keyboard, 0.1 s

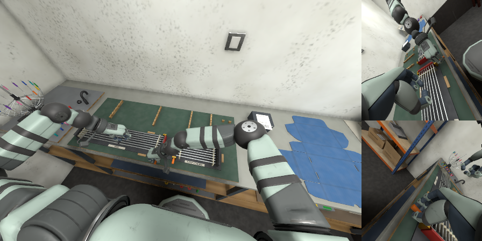R -134 640 227, 0 100 -3, -97 0 23, 8, tips 13 28 105, 20 48 106, 5 48 106, -8 35 50. L -281 532 293, 1 100 -1, -98 1 -21, 3, tips 14 -28 91, 15 -51 92, 5 -37 62, -8 -34 55. Base. Head 12 52. Camera 688, 0 79 62, 100 0 0

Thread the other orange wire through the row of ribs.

R> d1 r1 w3 x8
